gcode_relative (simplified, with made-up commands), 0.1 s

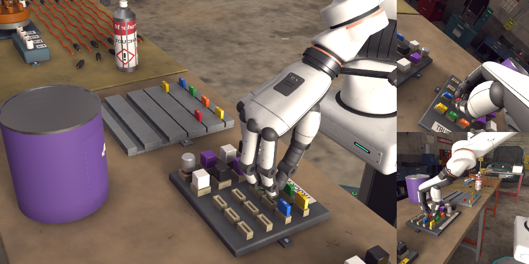R 566 245 50, 6 1 -100, 100 5 6, 1, tips 22 55 176, 33 78 178, 9 77 177, -14 61 79, -31 59 72. Base. Camera 1001 733 532, -43 -74 -52, -87 50 2

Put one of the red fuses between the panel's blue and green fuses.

G91 G1 X0.6 Y0.1 Z-1.5 A0.0 B0.0 C0.0 S0.0
